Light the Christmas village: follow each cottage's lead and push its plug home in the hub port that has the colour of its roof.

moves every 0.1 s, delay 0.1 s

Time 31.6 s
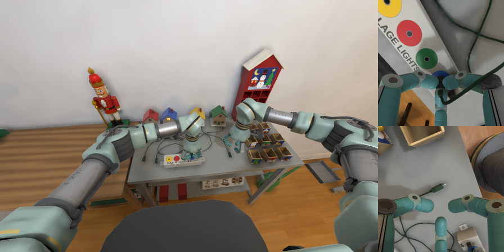C543 R555633356500600500423500436024t500480633i517510632m483510633e608565310 L500645351499600500489500599008t500512632i511493632m490494632e439578316

hold
hold
R500509500500501500500 L499505498t500487492i481511485m518511486
R500520499500502500500 L500501497t500500504i494504500m505503501
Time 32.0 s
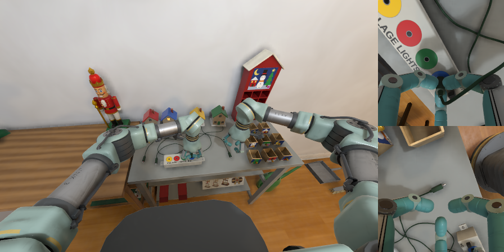C543 R555633357500600501423500436024t500480633i517510632m483510633e608565311 L500645351499600500489500599008t500511632i511493632m490494631e440579317

R500535497499503500500 Lt500519513i516491513m483490513
R500544497499503500500 L499501498t500532514i527485514m472484514
R501544496500503500500 Lt500531509i529483511m471483511
R500536497 Lt500523504m479488505
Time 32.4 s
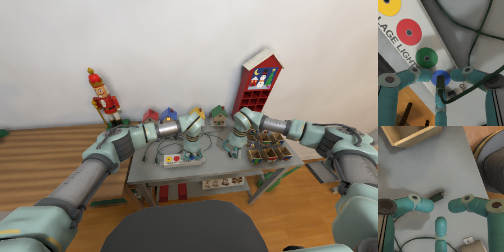C543 R555647356500600499421499439024t500480633i517510632m483510633e606571310 L500644350499600500489500599043t500531644i525486644m475485643e439578316

R499523498 L499501497t500509501i516490503m484491503
R499514499 L499499497t500501500i514492502m487493502
L499495497t500498500m488494502
L499491498i508495500m492495501
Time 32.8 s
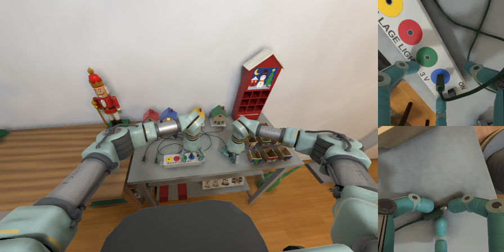C543 R555656355500600500420500440024t500480633i517510632m483510633e605577309 L500644350499600500489500599078t500546646i542476647m460477646e439577316

L499486498i499500500m496497501
L499484498i494504500m505502500
L499486498i493504499m507504499
L499490499i495503499m507504499
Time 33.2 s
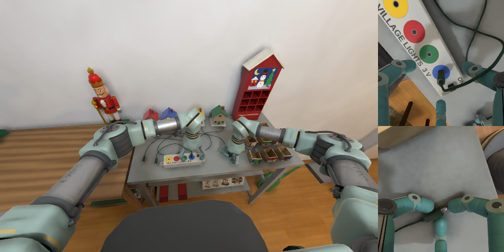C543 R555656355500600500420500440024t500480633i517510632m483510633e605578308 L500640350499600500489500599080t500544647i542476647m456475647e438575317

Li497502500
hold
Lm501501500
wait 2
Rt500505500i496497500m505497500
hold
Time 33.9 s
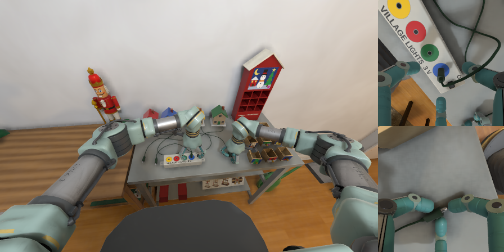C543 R555656355500600500420500440024t500480633i517510632m483510633e605578308 L500638350499600500489500599072t500544647i538478647m462478647e438574317

Rt500505500i496497500m505497500
Rt500504500i496498500m505497500
Rt500500499i499500499m501499499
R499499499t500501498i497498498m504498497
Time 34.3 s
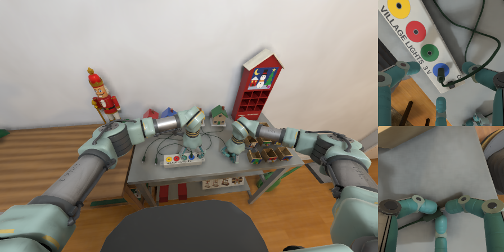C543 R555656355500600500420500440014t500485633i514508633m487507634e605578308 L500638350499600500489500599072t500544647i538478647m462478647e438574317

R499500499t500503497i495497496m506496495
hold
Rt500504498
Ri497498498
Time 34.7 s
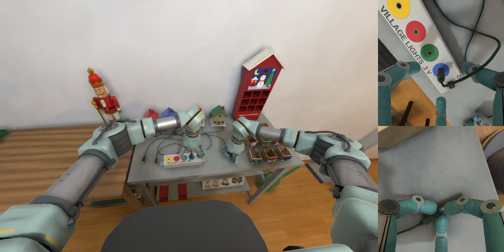C543 R555656355500600500420500440012t500485632i512507631m489507632e605578308 L500638350499600500489500599072t500544647i538478647m462478647e438574317

R500499499i497498499
hold
R500500498
hold
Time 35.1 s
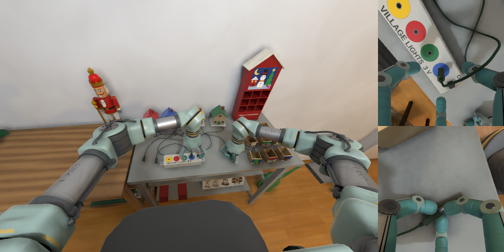C543 R555656355500600500420500440011t500485632i511506632m489507632e605578308 L500638350499600500489500599072t500544647i538478647m462478647e438574317

hold
R499499499m504495496
hold
hold
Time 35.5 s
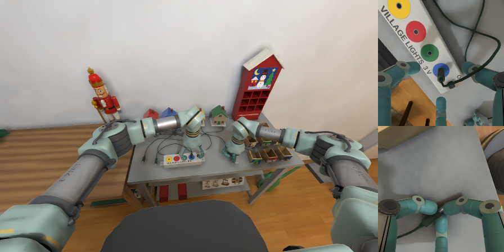C543 R556656355500600500420500440011t500485632i511506632m489507632e605578308 L500638350499600500489500599072t500544647i538478647m462478647e438574317

R499494499 L499491499t500494494i493504490m507504491
R499487499501498501500m503494496 L499481499t500489490i490506486m510506487
R500471499503493504500 L496469499500502498500t500488488i491505488m510506488
R498457498505487508500t500502499i500500499m502495498 L492462498499504495500t500490492i491505494m509505494
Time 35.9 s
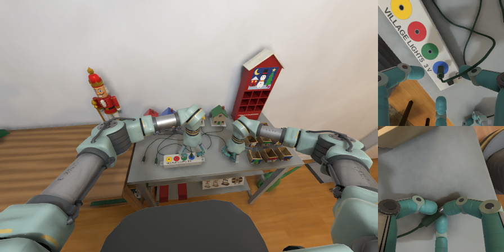C543 R555654355499600500421500439011t500485632i511506632m489507632e605577308 L500634350499600500489500599053t500536639i529483636m470483637e438572317

R490451497507482511500 L484463499498508488500i491505498m509505497
R478454495509479512500t500503499 L477469500497512482500t500496498i495503499m506503499
R461464494511478512500t500503498 L470475502497514477500t500497499i495503500m505503500
R448473493512478512500i498499499 L468478503496516475500t500495499i496502500m504502500
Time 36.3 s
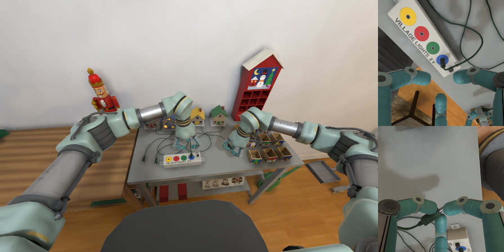C543 R550638355485598508437497422011t500485632i511506631m488506633e612571305 L494622350515599497501503600035t500527633i521488633m479488633e427567318

R440479492512478511500i499500500m503497498 L467479504496516474500t500493500m503502500
R438481491513478511500m503496497 L469480503495517474500t500492497i492505495m508505495
R439482491513479511500i499499499 L470480503496516475500t500499500i499501500m501501500
R439483491513479512500 L472481502496516476500t500497498i493504496m507504496
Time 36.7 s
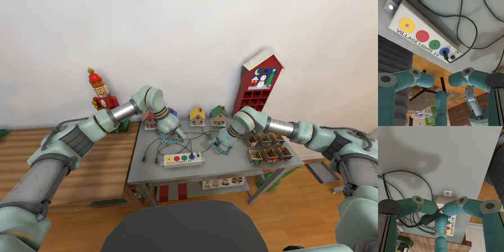C543 R529630352468593517461503408011t500485632i511506631m488506633e610572307 L484614352544588485523505597020t500519631i515491631m485491631e410571312

R439486491514480511500 L476484501497513480500t500501501i503498502m497498502
R438490491516481510500e473514515 L483489500498510486500t500500501
R437493491516482509500 L491493500499505492500
R439494491516483509500
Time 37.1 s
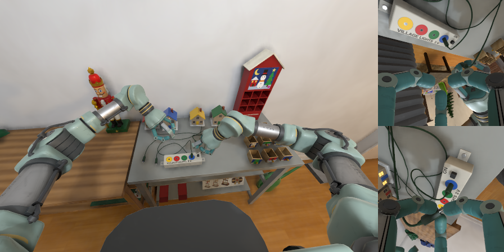C543 R506625350451584523485517403011t500485632i511506631m488506633e602577311 L477609352560575474538501592022t500520632i516491632m484491632e403572309

R450496492513487507500
R464497494510491505500
R481497496506495503500
hold
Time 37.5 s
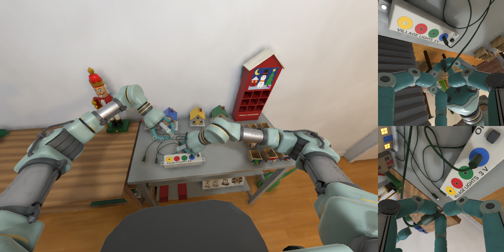C543 R488624348440576527498532405011t500485632i511506631m488506633e592582315 L477609352561574473539501592024t500520632i517490632m483490632e403572308

R499498498
R500499499
hold
hold
hold
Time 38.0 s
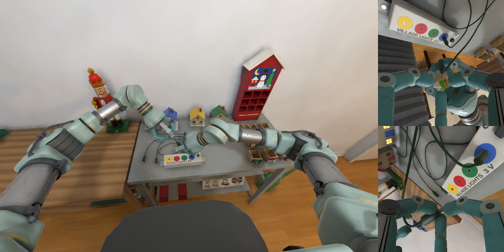C543 R487624348439575527499533406011t500485632i511506631m488506633e591583316 L477609352561574473539501592024t500520632i517490632m483490632e403572308

hold
hold
L501499498
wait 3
L503502497503503501500
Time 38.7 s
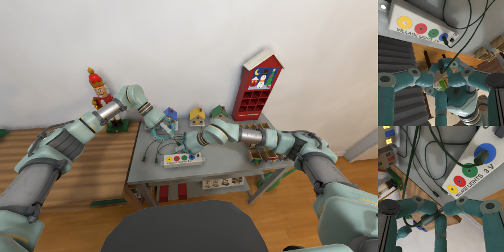C543 R487624348439575527499533406011t500485632i511506631m488506633e591583316 L477609352561575473539501592024t500520632i517490632m483490632e403572308

Rt500503499i499498499m503497498 L507506495506505502500
L512512493509508504500
L515515492510509505500e511507503
L514514493506504506500
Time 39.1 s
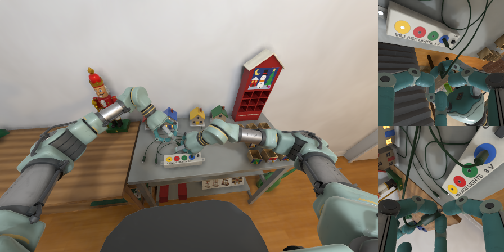C543 R487624348439575527499533406011t500485633i511505631m488506633e591583316 L480612351557578475545496589024t500520632i517490632m483490632e404573309

L510510494500496505500
L506506496494488505500
L503505497491484505500
L503503497489483505500
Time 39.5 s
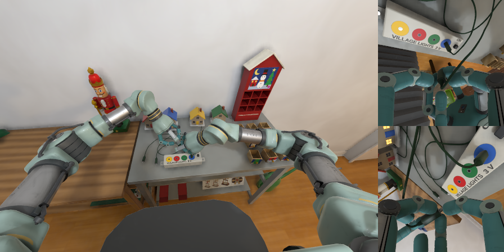C543 R487624348439575527499533406011t500485633i511505631m488506633e591583316 L483616350553582477540499592024t500520632i517490632m483490632e407576309

L503503497489483505500
L503503497489483505500
L503504497489483504500
L503504497489483504500
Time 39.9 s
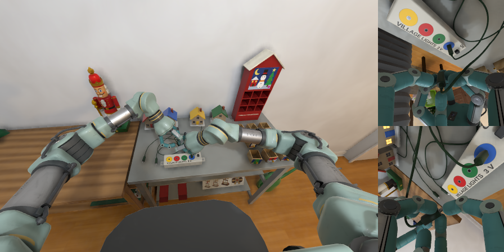C543 R487624348439575527499533406011t500485633i511505631m488506633e591583316 L484618349552582477519515597024t500520632i517490632m483490632e408577309

L503504497490484504500
L502503498492488504500
L502502498495492502500
hold
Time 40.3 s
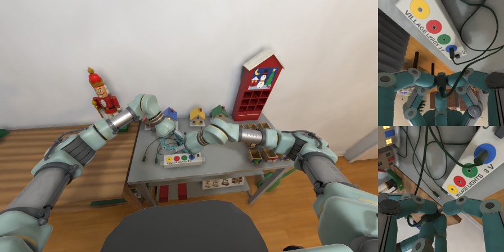C543 R487624348439575527499533406011t500485633i511505631m488506633e591583316 L485620349552582477500527596024t500520632i517490632m483490632e409579309

hold
L500499498500500500500
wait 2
Lt500495500i496502500m504502500
hold
Ri498499498m503496497 Lt500495500i496502500m504502500
